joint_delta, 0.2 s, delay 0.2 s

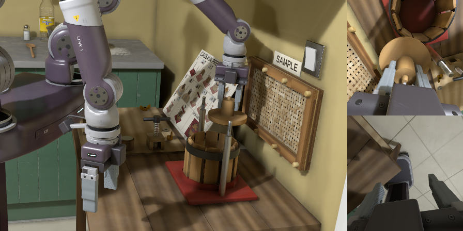R joints -7 -1 49 114 0 17 7, 312 -159 142, 0 0 -100, 0 -100 0, 94. L joints 23 33 20 76 -1 51 -112, 490 374 209, 0 1 -100, -100 -1 0, 39. Torso joints 753. Base. Camera 653 -962 624, -23 92 -33, 96 26 7

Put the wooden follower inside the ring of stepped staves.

R500500500500501500498500 L417450535567502446519461 B500500500
